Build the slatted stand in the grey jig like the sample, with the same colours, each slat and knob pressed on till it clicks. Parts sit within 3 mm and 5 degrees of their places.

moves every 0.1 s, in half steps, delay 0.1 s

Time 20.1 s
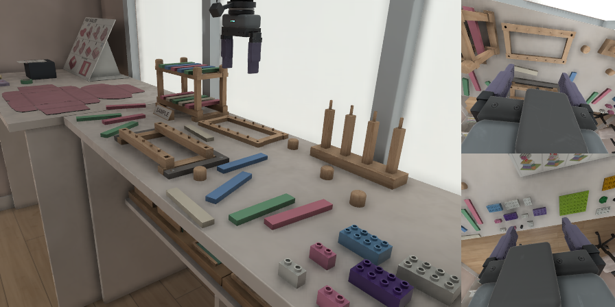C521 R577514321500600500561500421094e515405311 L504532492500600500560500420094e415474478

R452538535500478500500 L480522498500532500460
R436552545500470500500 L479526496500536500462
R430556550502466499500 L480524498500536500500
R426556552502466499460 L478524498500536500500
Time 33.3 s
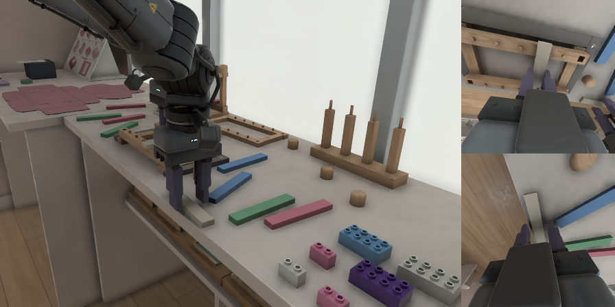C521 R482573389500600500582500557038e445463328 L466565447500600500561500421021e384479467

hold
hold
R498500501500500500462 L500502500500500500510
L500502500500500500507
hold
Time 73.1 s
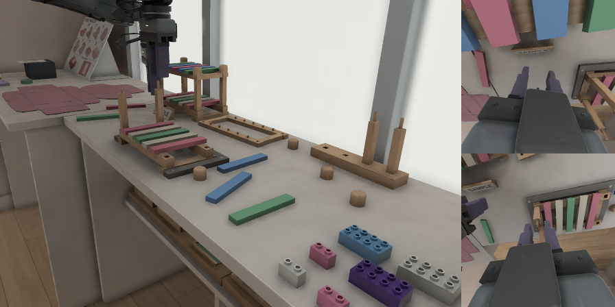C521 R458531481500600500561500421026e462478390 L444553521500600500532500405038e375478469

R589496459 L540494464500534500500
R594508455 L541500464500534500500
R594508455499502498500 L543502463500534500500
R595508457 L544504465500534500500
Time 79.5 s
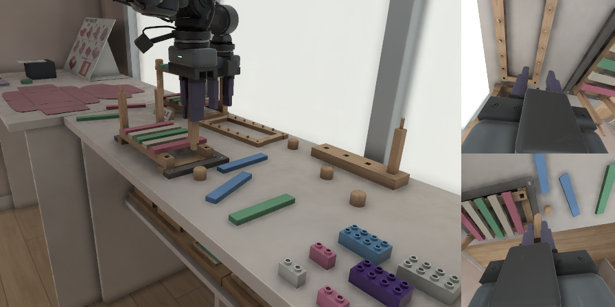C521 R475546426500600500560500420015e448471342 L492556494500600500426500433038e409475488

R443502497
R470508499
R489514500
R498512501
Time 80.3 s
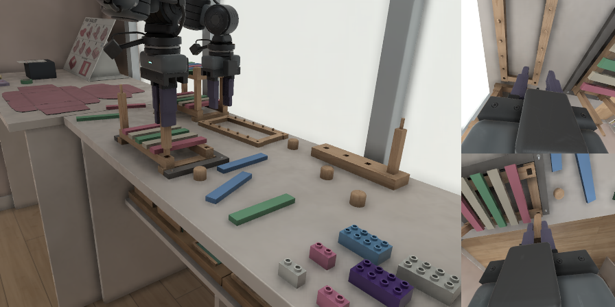C521 R467548425500600500560500420015e450471341 L492556494500600500426500433038e409475488

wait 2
R500504500
R500508500
R500510500
R500510500
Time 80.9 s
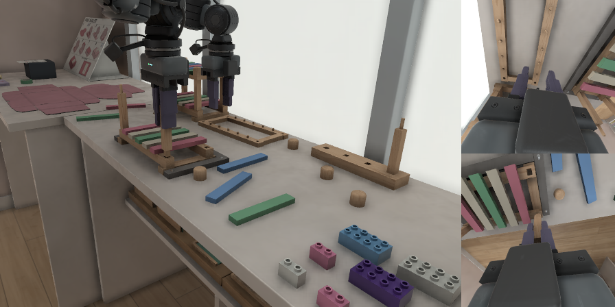C521 R467550425500600500560500420015e449471341 L492556494500600500426500433038e409475488

R502510499
R502514499
R498498501
hold
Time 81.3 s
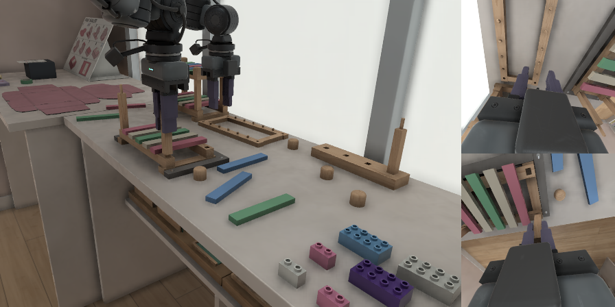C521 R467550425500600500560500420015e448471341 L492556494500600500426500433038e409475488

R503494501
hold
hold
hold
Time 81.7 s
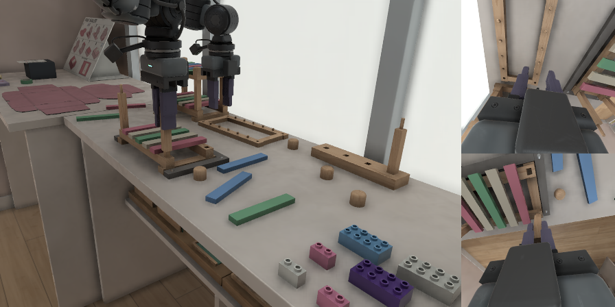C521 R467550426500600500561500420015e449471341 L492556494500600500426500433038e409475488

R500496500
R502492499
R502494499
hold
hold
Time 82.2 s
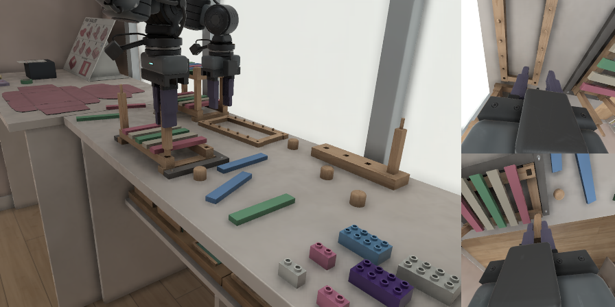C521 R467549425500600500561500420015e449471341 L492556494500600500426500433038e409475488

hold
R500498500
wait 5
R498500501500498500500
R498502501
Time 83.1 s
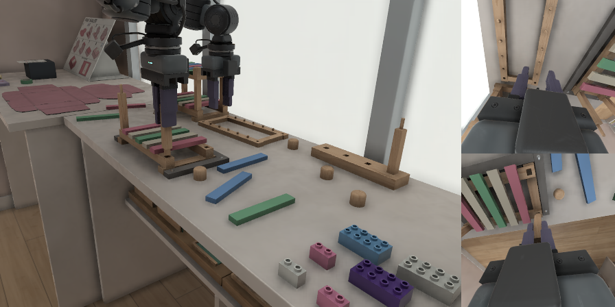C521 R467548425500600500561500420015e450471341 L492556494500600500426500433038e409475488

R500504500
R502506499
R499510498
R500510500
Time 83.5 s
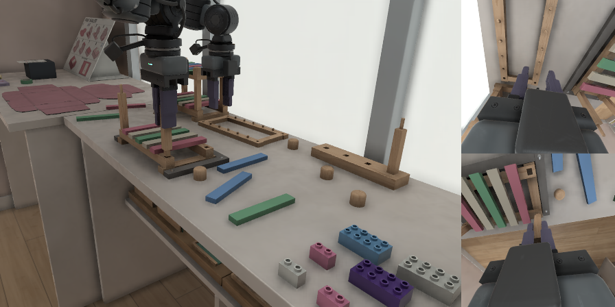C521 R467550425500600500561500421015e449471341 L492556494500600500426500433038e409475488

R500510500
R500510500
R500512500
R500512500
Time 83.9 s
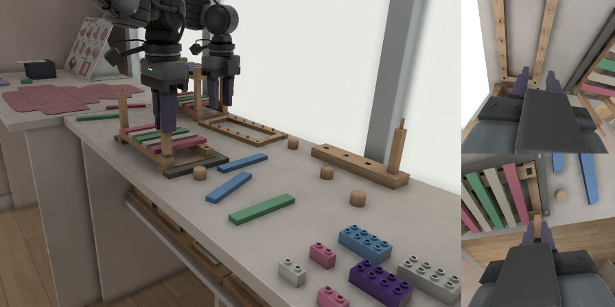C521 R467552425500600500561500421015e448471342 L492556494500600500426500433038e409475488

R500508500
hold
hold
R500500500
hold
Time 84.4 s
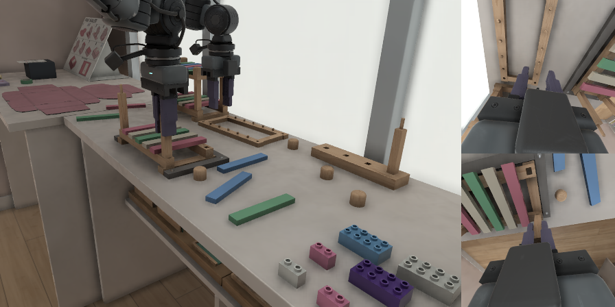C521 R467553425500600500561500421015e447471342 L492556494500600500426500433038e409475488

hold
hold
R500500500500500500511
hold
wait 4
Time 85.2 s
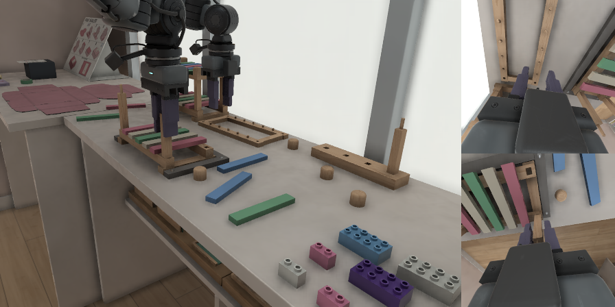C521 R467553425500600500561500421026e447471342 L492556494500600500426500433038e409475488

R500490500
R500466500
R502440499
R504414498
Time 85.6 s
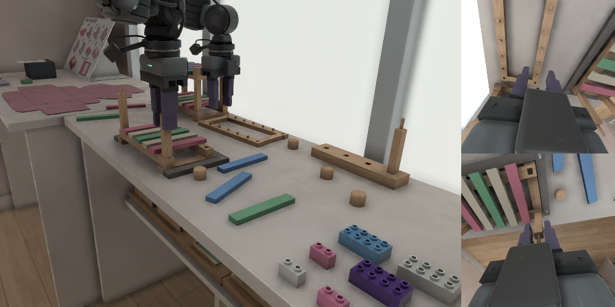C521 R467546425500600500561500421026e451471340 L492556494500600500426500433038e409475488

R514408498
R549428497
R578456496500502500506
R595484496
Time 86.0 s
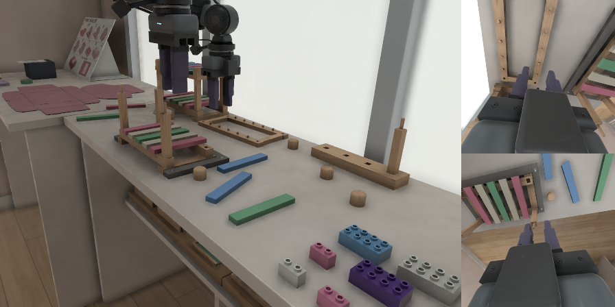C521 R480529425500600501561501420026e455470338 L492556494500600500426500433038e409475488

R605502492
R608510490
R608510490
R609510492499502498500
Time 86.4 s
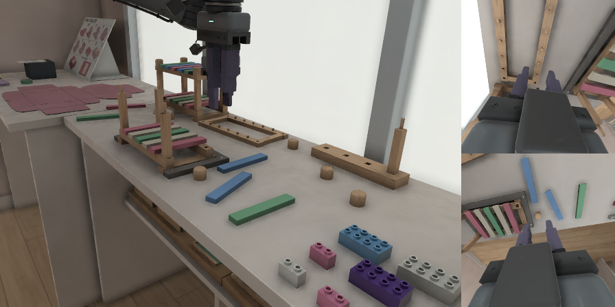C521 R503531423499600501560501420032e447474351 L492556494500600500426500433038e409475488

R609510492
R609508492
R609508492
R609508492
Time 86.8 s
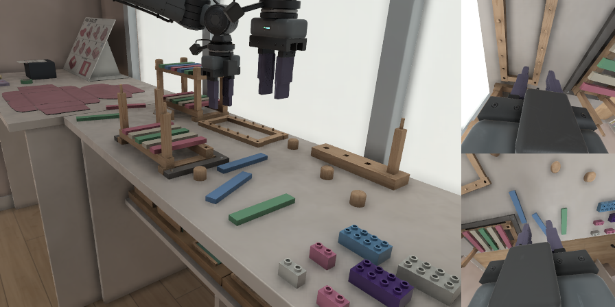C521 R524533421499600501560501420032e453478367 L492556494500600500426500433038e409475488

R607508493499502498500
R607508493
R607508491
R607508491
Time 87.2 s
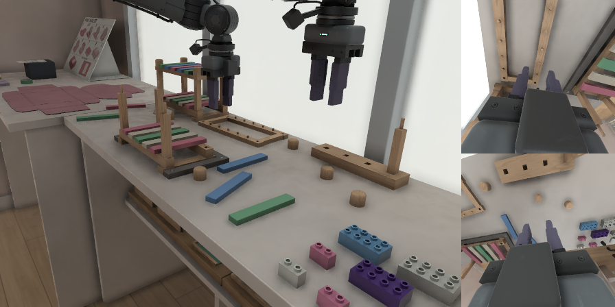C521 R548535419500600500559501419032e468479379 L492556494500600500426500433038e409475488

R607508491499502498500
R607508491
R598506492
R579504494
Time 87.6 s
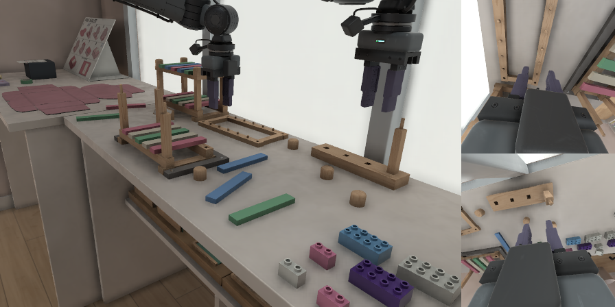C521 R571537418500600500559500419032e486474387 L493556494500600500426500433038e409475488

R554506495
R525508498
R506508500500500500500
hold
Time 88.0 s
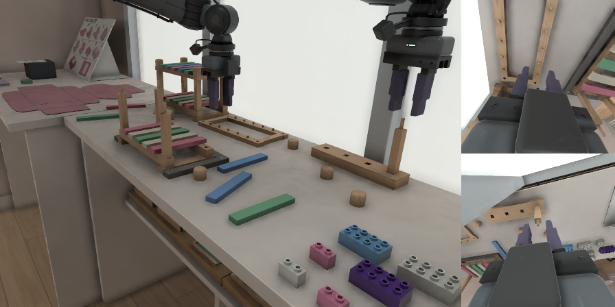C521 R578538417500600500558500419032e493471389 L492556494500600500426500433038e409475488

hold
hold
hold
R498518501500502500500
R497538499
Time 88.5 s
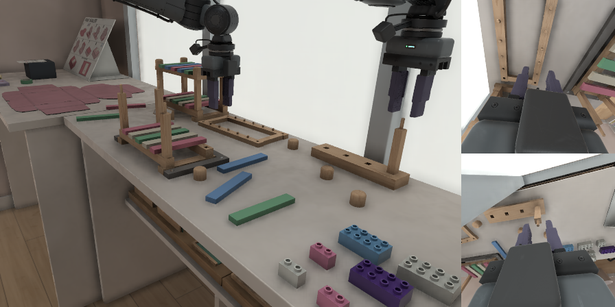C521 R578540417500600500558500419032e493471389 L493556494500600500426500433038e409475488

R497552499
R500558500
R500554500
R500542500
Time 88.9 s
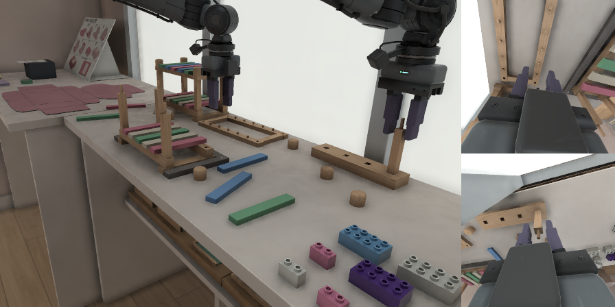C521 R578552417500600500558500418032e496470391 L492556494500600500426500433038e409475488

R502526499
R502512499
R500504500
hold
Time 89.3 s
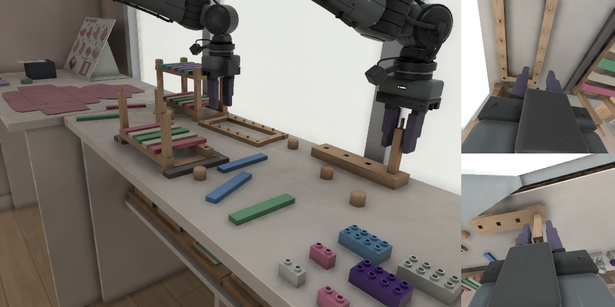C521 R578556417500600500558500418032e497469392 L492556494500600500426500433038e409475488

R500500500500500500468
hold
hold
hold
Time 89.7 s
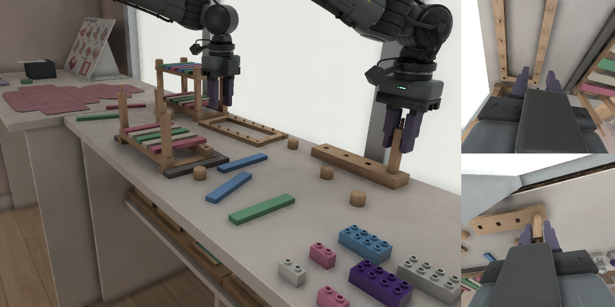C521 R578556417500600500558500418015e497469392 L492556494500600500426500433038e409475488

hold
hold
R500496500
R498472501
R494446502
